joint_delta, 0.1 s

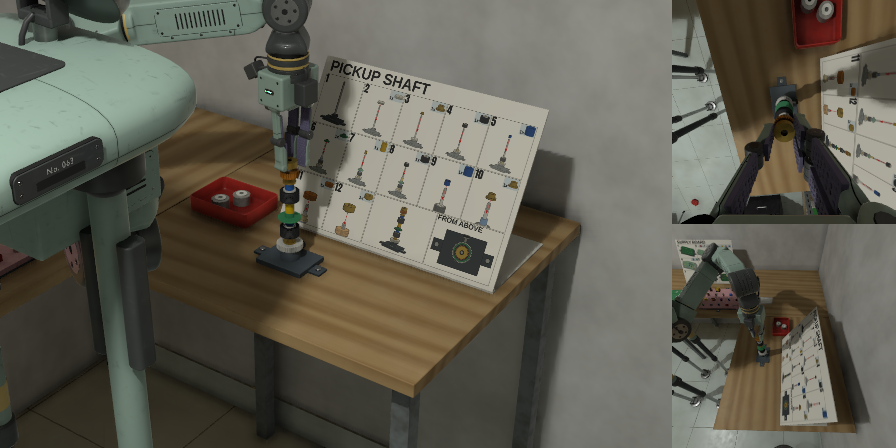R joints -63 114 67 116 58 98 -144, 600 -20 195, 0 0 -100, 99 -12 0, 24. Torso joints 573. Base. Camera -683 -969 953, 73 49 -48, 56 -83 1

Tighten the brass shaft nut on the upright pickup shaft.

R521454475503531542735476 B500500500
